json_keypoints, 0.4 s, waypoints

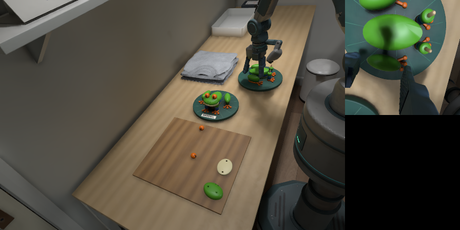R 341 -346 81, -10 4 -99, -93 36 10, 69. Base. Camera 302 673 748, 38 -65 -66, -92 -35 -18
{"arm": {"points": [352.3, -350.2, 200.4, 382.2, -361.6, 76.5, 299.4, -329.7, 85.7]}, "base": [0.0, 0.0, 0.000]}

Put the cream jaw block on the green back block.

{"arm": {"points": [380.0, -285.2, 255.2, 406.8, -301.6, 131.1, 330.9, -255.7, 140.7]}, "base": [0.0, -0.2, 0.000]}
